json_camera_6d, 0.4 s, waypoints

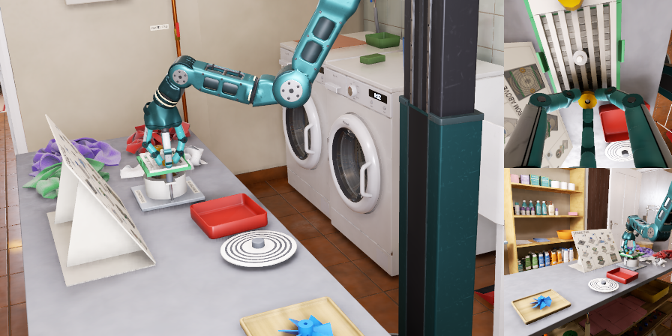R -216 -20 1739, 7 93 36, 95 5 -32, 25, tips 0 -21 151, 18 10 152, -18 10 151. Base. Camera 1514, -7 -94 -35
{"arm": {"position": [-0.216, -0.020, 1.739], "rotation": [0.316, -0.357, 0.879, 0.946, 0.054, -0.319], "gripper": 0.025, "thumb": [0.000, -0.021, 0.151], "index": [0.018, 0.010, 0.152], "middle": [-0.018, 0.010, 0.151]}, "base": [0.000, 0.000, 0.000]}

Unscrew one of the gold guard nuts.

{"arm": {"position": [-0.216, -0.020, 1.739], "rotation": [0.295, -0.350, 0.889, 0.953, 0.043, -0.299], "gripper": 0.028, "thumb": [0.000, -0.023, 0.151], "index": [0.020, 0.012, 0.151], "middle": [-0.019, 0.011, 0.151]}, "base": [0.000, 0.000, 0.000]}
